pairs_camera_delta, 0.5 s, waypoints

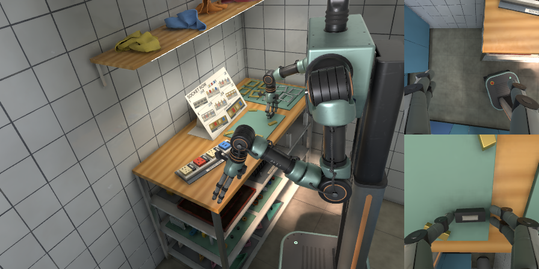R 420 -131 1831, 15 82 55, 55 -54 64, 65, tips 0 -41 146, 12 40 147, -12 40 147. L 99 193 1114, -14 77 63, 61 -43 66, 126, tips 0 75 145, 12 -74 147, -12 -74 147. Base. Camera 1011, -15 -82 -56

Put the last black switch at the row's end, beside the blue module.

R: position x=+0 y=+0 z=+0 rotation rx=+0.1 ry=+0.0 rz=+0.0 grip=-11 thumb thumb_x=+0 thumb_y=+6 thumb_z=+0 index index_x=+0 index_y=-6 index_z=+0 middle middle_x=+0 middle_y=-6 middle_z=+0 | L: rotation rx=+0.1 ry=+0.0 rz=-0.1 | base forward=+0 left=+0 turn_left=+0.0
